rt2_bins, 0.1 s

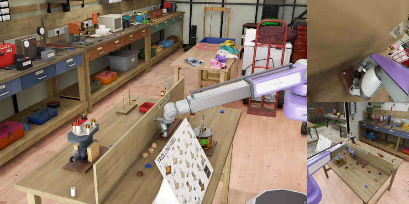R 788 311 22, 0 0 -100, 51 -86 0, 5, tips 18 29 104, 18 65 105, 7 33 74, -8 29 68, -17 31 60. Base. Camera 218 1976 907, 33 -87 -36, -93 -36 0

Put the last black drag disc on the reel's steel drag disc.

0 128 128 132 128 128 128 255 128 128 128 128 128 128 128 128 128 128 128 128 128 128 128 128 128 128
